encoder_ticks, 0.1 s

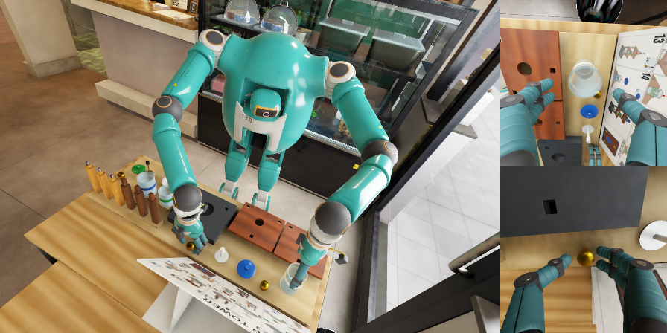R joints 78 23 -72 50 75 -75 -36, 570 -88 35, 0 0 -100, 20 98 0, 36, tips 0 -27 145, 12 27 146, -12 27 146. L joints 73 45 -54 66 -107 89 20, 584 249 137, 0 -1 -100, 98 -20 0, 88, tips 0 53 146, 12 -52 147, -12 -52 147. Torso joints 467. Base. Camera 923 95 751, -74 -9 -67, -25 96 15
2941,2314,1225,2619,2905,1200,1644,36,0,-27,145,12,27,146,-12,27,146,2882,2564,1435,2798,829,3058,2278,88,0,53,146,12,-52,147,-12,-52,147,467,0,0,2048

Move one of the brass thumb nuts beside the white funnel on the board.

2939,2311,1225,2616,2904,1203,1642,28,0,-22,145,12,22,146,-12,22,146,2882,2564,1435,2798,830,3058,2278,88,0,53,146,12,-52,147,-12,-52,147,467,0,0,2048
